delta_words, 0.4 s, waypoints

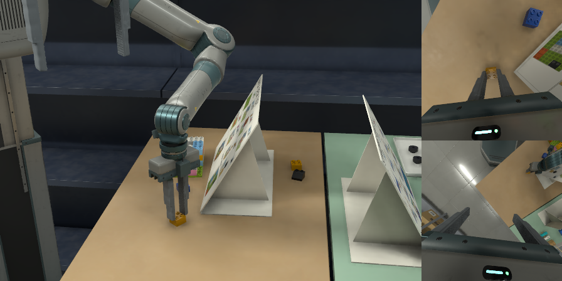R -208 228 865, 0 100 0, 83 0 56, 128. L -104 753 1248, 0 100 0, 75 0 66, 30. Base. Camera 1604, -1 40 91, 100 2 0

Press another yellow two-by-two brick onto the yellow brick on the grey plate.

R right 1 L down 2 tipaway 0 close 28 B500500500
